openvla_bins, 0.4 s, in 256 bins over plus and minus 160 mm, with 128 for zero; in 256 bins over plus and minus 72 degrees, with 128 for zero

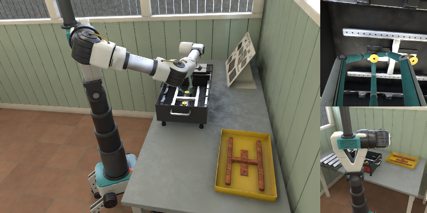R 171 -89 1545, 8 82 57, -61 49 -62, 20, tips 0 -16 198, 16 9 199, -14 8 199. Base. Camera 908, -9 -82 -57

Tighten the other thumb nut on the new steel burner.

128 129 128 136 203 179 9 128 128 128 128 129 128 128 127 129 128 128 128
